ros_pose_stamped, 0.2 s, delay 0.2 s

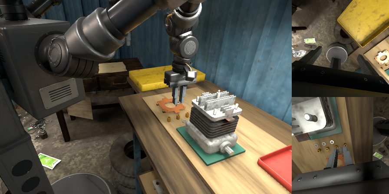R 359 -441 967, -1 0 -100, -85 52 0, 18. L 551 48 1102, 0 0 -100, 0 -100 0, 110. Camera -173 -690 1297, 70 53 -48, 61 -79 0
right_pose: {position: {x: 0.3594, y: -0.4411, z: 0.9672}, orientation: {x: 0.490, y: -0.872, z: 0.000, w: 0.004}}
right_gripper: {position: 0.0183}
left_pose: {position: {x: 0.5508, y: 0.0477, z: 1.1019}, orientation: {x: -1.000, y: 0.000, z: 0.000, w: 0.000}}
left_gripper: {position: 0.1100}

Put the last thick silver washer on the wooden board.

right_pose: {position: {x: 0.3585, y: -0.4413, z: 0.8782}, orientation: {x: 0.489, y: -0.872, z: 0.001, w: 0.000}}
right_gripper: {position: 0.0003}
left_pose: {position: {x: 0.5505, y: 0.0479, z: 1.1020}, orientation: {x: -1.000, y: -0.001, z: 0.000, w: 0.000}}
